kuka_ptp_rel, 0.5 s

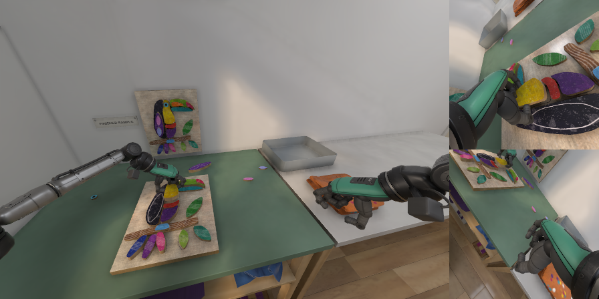R joints 59 92 -47 126 96 -55 -6, 435 -270 949, 0 0 -100, 77 64 0, 23, tips 17 21 107, 16 73 107, 6 43 74, -10 41 66, -21 39 59. L joints 79 46 -72 65 106 -65 -57, 617 240 843, 0 0 -100, -39 92 1, 26, tips 16 -19 107, 16 -75 108, 6 -45 64, -10 -41 58, -22 -41 52. Torso joints 212. Base. Camera 168 3 1288, 87 4 -48, 4 -100 -1

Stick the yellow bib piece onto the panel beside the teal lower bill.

R: GRIP(23.1)
L: PTP_REL {A1 -1.65, A2 -0.69, A3 0.18, A4 -1.10, A5 -0.25, A6 1.26, A7 -1.01}
L: GRIP(10.6)
